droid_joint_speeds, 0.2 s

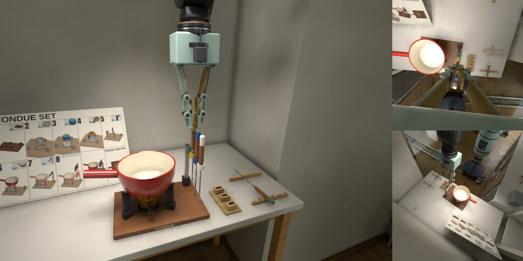R joints 0 57 59 -1 66 3, 1029 -4 1009, -4 -1 -100, -5 -100 1, 12. Torso joints 161. Camera 462 223 1200, 87 -36 -34, -37 -93 3

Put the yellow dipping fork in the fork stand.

[0.01, 0.04, 0.00, 0.03, -0.01, -0.03, 1.00, 0.000]
